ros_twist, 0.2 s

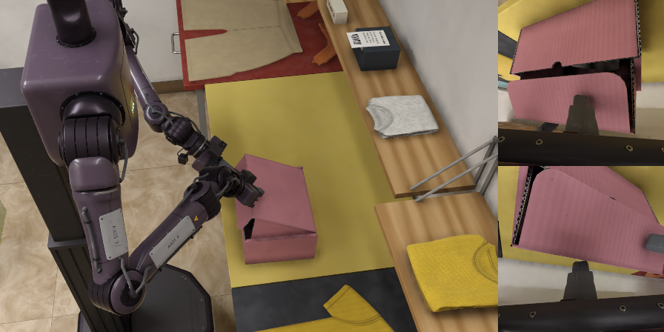R 424 -53 219, 57 34 -75, -51 86 0, 0. L 370 43 184, 70 -44 -56, 53 85 0, 0. Base. Camera 272 -982 1397, 9 65 -75, 99 -14 -1

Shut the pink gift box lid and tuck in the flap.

right_twist: {linear: {x: 0.051, y: 0.013, z: -0.019}, angular: {x: -0.18, y: 0.17, z: 0.56}}
right_gripper: {position: 0.000}
left_twist: {linear: {x: 0.000, y: 0.000, z: 0.000}, angular: {x: 0.00, y: 0.00, z: 0.00}}
left_gripper: {position: 0.000}
cmd_vel: {linear: {x: 0.000, y: 0.000}, angular: {z: 0.00}}
